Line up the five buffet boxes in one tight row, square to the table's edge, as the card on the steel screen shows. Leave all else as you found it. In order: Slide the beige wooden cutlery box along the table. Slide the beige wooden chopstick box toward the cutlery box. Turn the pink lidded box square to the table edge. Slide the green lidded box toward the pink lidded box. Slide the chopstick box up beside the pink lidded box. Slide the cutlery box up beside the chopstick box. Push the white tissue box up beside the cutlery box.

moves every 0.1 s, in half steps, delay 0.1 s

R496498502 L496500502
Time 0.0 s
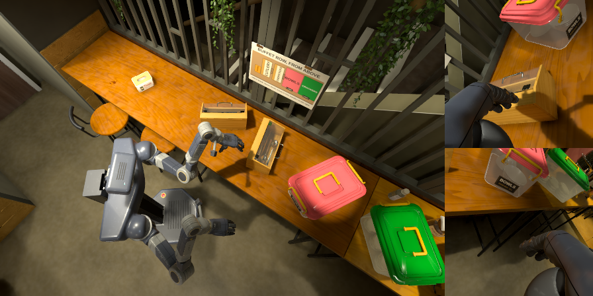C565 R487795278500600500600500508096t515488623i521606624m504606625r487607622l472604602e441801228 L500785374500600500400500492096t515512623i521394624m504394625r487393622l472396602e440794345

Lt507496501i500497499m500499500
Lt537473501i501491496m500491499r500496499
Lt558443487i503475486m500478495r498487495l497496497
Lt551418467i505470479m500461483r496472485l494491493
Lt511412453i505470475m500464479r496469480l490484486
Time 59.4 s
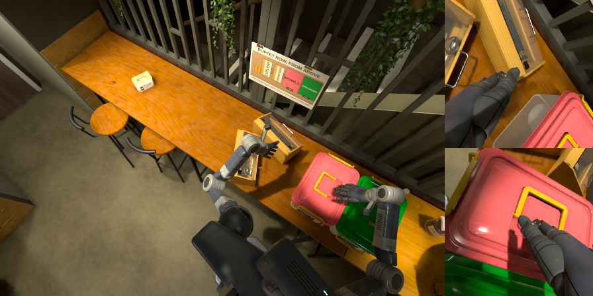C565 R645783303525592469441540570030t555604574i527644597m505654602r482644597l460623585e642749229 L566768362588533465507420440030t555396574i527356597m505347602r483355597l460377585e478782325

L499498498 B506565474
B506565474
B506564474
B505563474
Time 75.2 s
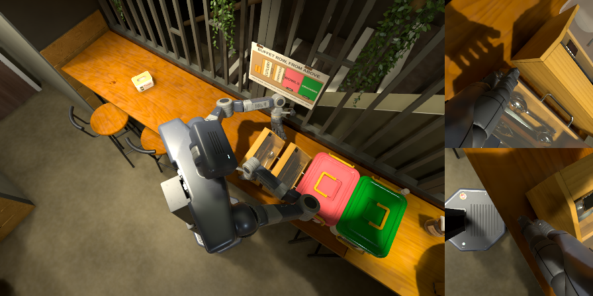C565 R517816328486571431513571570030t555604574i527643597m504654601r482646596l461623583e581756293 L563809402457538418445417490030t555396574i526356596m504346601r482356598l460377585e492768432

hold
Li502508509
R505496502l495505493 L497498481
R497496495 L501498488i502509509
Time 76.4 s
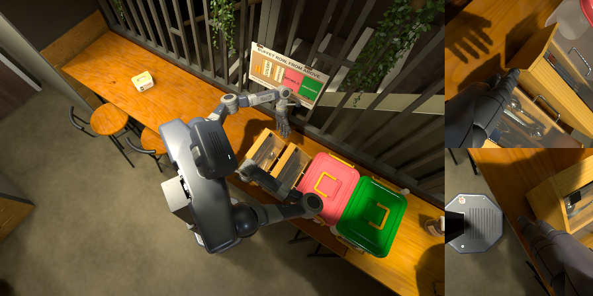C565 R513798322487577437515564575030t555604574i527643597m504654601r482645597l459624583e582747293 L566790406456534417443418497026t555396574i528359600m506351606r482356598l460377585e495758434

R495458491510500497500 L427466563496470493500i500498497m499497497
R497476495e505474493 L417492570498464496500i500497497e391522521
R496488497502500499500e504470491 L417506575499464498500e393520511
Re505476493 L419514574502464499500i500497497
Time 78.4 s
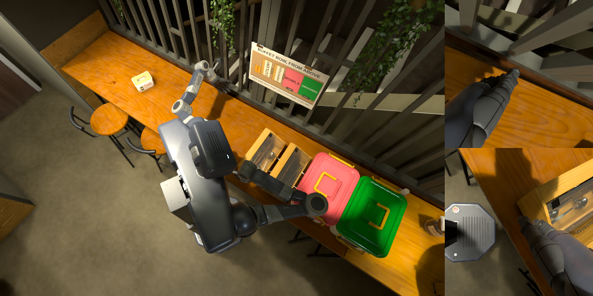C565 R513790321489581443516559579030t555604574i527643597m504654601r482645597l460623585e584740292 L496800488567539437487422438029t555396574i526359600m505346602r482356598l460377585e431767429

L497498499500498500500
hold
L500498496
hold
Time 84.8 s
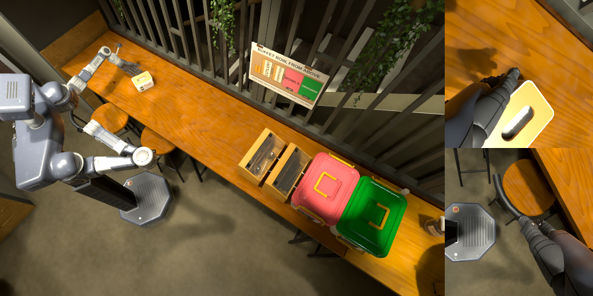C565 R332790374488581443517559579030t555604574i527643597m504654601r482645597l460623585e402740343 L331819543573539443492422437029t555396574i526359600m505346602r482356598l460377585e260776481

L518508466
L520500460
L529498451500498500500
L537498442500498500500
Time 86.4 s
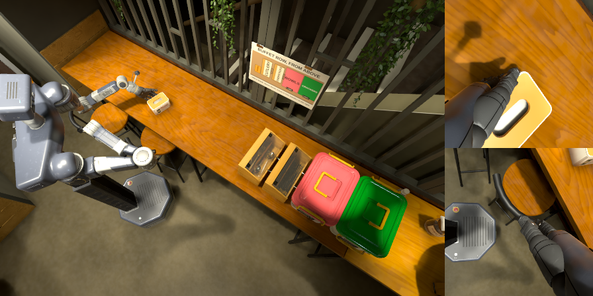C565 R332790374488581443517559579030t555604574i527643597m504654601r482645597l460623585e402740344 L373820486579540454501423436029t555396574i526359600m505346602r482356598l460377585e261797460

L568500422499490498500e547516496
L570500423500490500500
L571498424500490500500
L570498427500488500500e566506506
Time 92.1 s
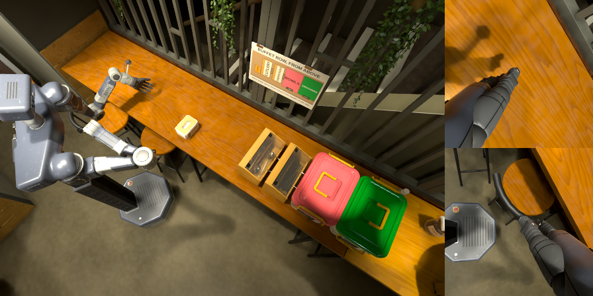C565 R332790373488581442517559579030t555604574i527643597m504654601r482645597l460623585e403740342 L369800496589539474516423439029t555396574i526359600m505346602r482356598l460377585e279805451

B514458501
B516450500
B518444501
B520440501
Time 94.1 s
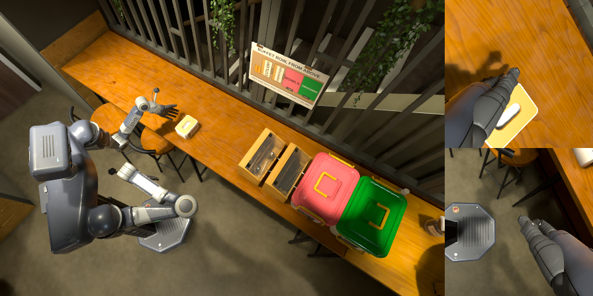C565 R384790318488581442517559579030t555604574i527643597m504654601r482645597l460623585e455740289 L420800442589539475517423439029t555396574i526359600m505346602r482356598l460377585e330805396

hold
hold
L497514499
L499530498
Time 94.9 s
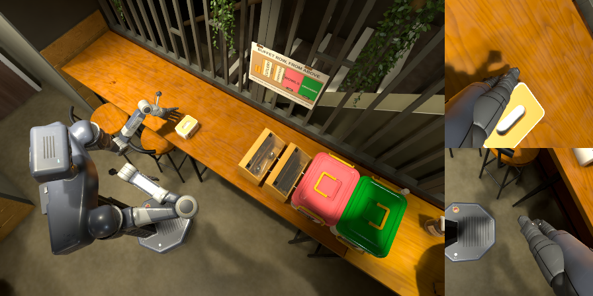C565 R384790318488581442517559579030t555604574i527643597m504654601r482645597l460623585e455740289 L421812442588539474516423438029t555396574i526359600m505346602r482356598l460377585e330808388

L512544489
L520522483
L528506476
L535500473
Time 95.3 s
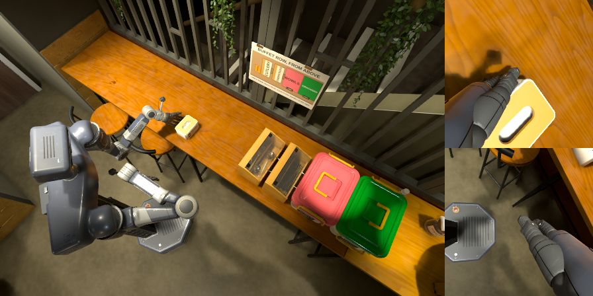C565 R384790318488581442517559579030t555604574i527643597m504654601r482645597l460623585e455740289 L424820440588539474516423438029t555396574i526359600m505346602r482356598l460377585e332809384

L543498466e504496516
L551498460
L564498453500498500500
L575498445
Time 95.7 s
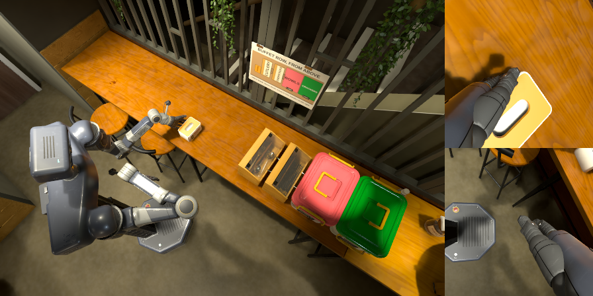C565 R384790318488581442517559579030t555604574i527643597m504654601r482645597l460623585e455739289 L433820434588539474516423438029t555396574i526359600m505346602r482356598l460377585e333808387

L581498440499498498500
L582498441
L580498442e547482543
L580496442e555478541
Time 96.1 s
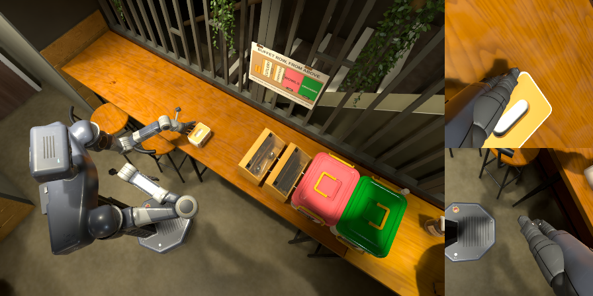C565 R384790318488581442517559579030t555604574i527643597m504654601r482645597l460623585e455740289 L453820420589539475517423439029t555396574i526359600m505346602r482356598l460377585e343805396

L580498442500498500500e562474533
L580498442e569472525
L580498442e575472517
L580496442e578468511
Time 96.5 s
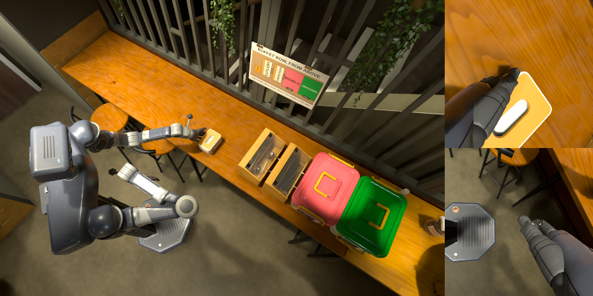C565 R384790318488581442517559579030t555604574i527643597m504654601r482645597l460623585e455740289 L471820408589539476517423439029t555396574i526359600m505346602r482356598l460377585e357799401

L580496442e581464503
L579498443e580462494
L579498443e582460484
L577498444e580456476
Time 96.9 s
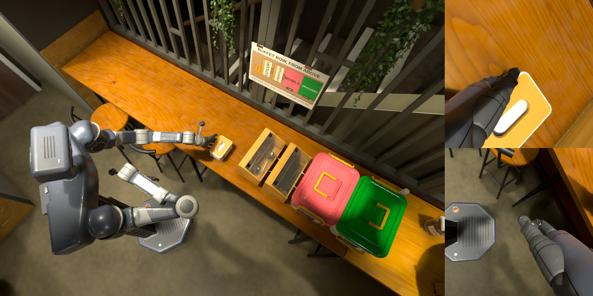C565 R384790318488581442517559579030t555604574i527643597m504654601r482645597l460623585e455739289 L487820397589539476517423439029t555396574i526359600m505346602r482356598l460377585e370794401

L570498448500502500500e574458473
L562498454e565460468
L550498462e553464468
L539496471e543466471
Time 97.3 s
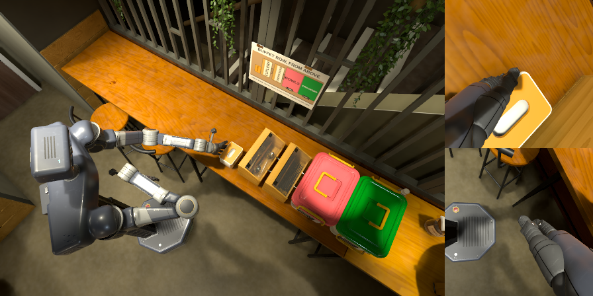C565 R384790318488581443517559579030t555604574i527643597m504654601r482645597l460623585e455739289 L504820385589539475517423439029t555396574i526359600m505346602r482356598l460377585e389783393

L527496479
L519498485
L509500491
hold
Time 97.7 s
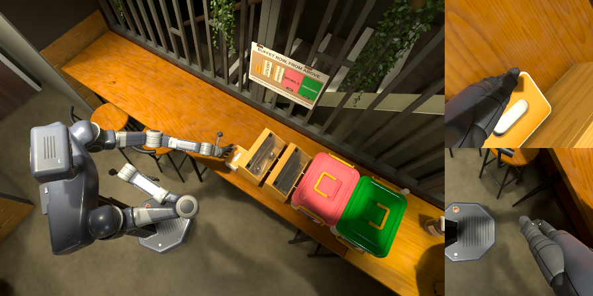C565 R384790318488581443517559579030t555604574i527643597m504654601r482645597l460623585e455739289 L510820381589539475517423439029t555396574i526359600m505346602r482356598l460377585e393779390

hold
hold
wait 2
L496498502
hold
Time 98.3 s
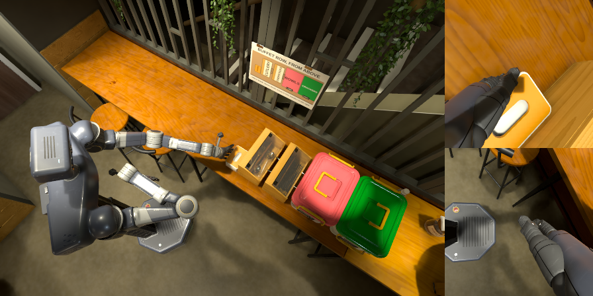C565 R384790318488581443517559579030t555604574i527643597m504654601r482645597l460623585e455739289 L510820380589539475517423439029t555396574i526359600m505346602r482356598l460377585e394779389

hold
hold
L479496502
L456492503
L431486493
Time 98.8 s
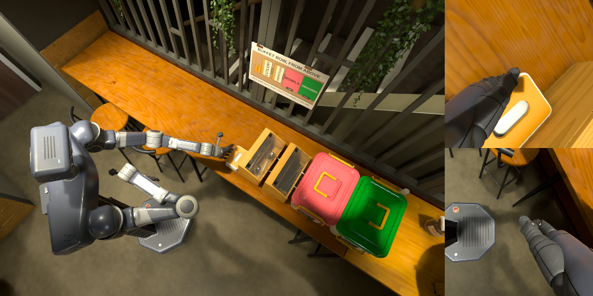C565 R385790318488581443517559579030t555604574i527643597m504654601r482645597l460623585e455739289 L509820381589539475517423439029t555396574i526359600m505346602r482356598l460377585e392780390

L414478482e438558510
L407476474e432564490
L406474472e434560478
L408474471e436548481
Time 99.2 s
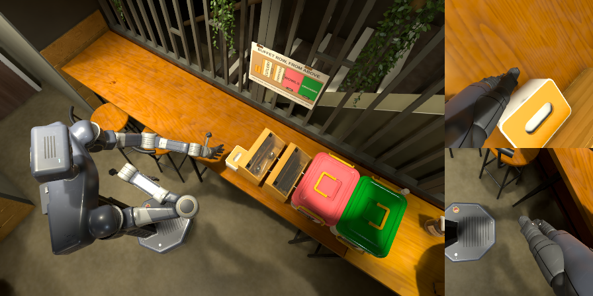C565 R384790318488581443517559579030t555604574i527643597m504654601r482645597l460623585e455740289 L490815377589539475517423439029t555396574i526359600m505346602r482355598l460377585e375795391

L413476471e443538487
L429480476e454528490
L448486482e469518492
L473492492
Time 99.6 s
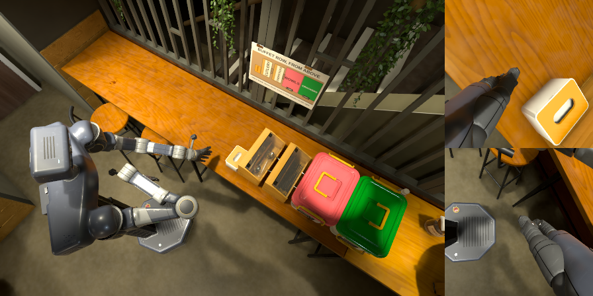C565 R384790318488581443517559579030t555604574i527643597m504654601r482645597l460623585e455740289 L474811372589539475517423439029t555396574i526359600m505346602r482355598l460377585e367801389

L491498496
hold
hold
hold
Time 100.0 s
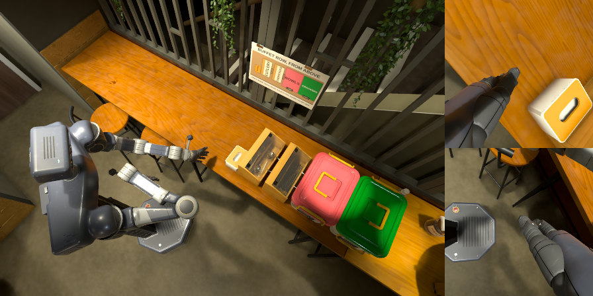C565 R384790318488581443517559579030t555604574i527643597m504654601r482645597l460623585e455740289 L471810372589539475517423439029t555396574i526359600m505346602r482356598l460377585e364802389

hold
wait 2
R498500501
hold
R497500499
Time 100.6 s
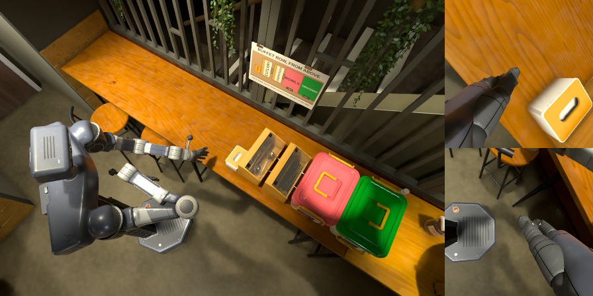C565 R384790318488581443517559579030t555604574i527643597m504654601r482645597l460623585e455739289 L471810371589539475517423439029t555396574i526359600m505346602r482356598l460377585e364802388

hold
hold
hold
hold
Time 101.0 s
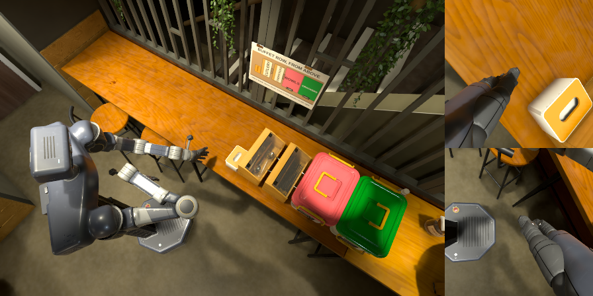C565 R384790318488581443517559579030t555604574i527643597m504654601r482645597l460623585e455740289 L471810371589539475517423439029t555396574i526359600m505346602r482356598l460377585e364802388

hold
hold
hold
hold
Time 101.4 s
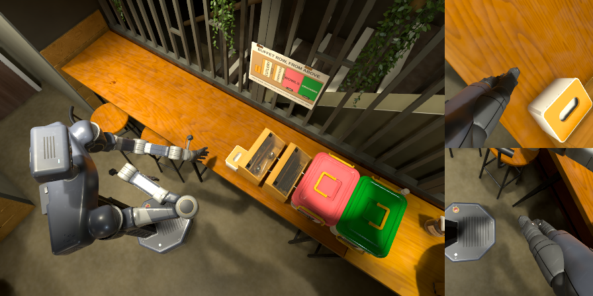C565 R384790318488581443517559579030t555604574i527643597m504654601r482645597l460623585e455740289 L471810371589539475517423439029t555396574i526359600m505346602r482356598l460377585e364802388

done
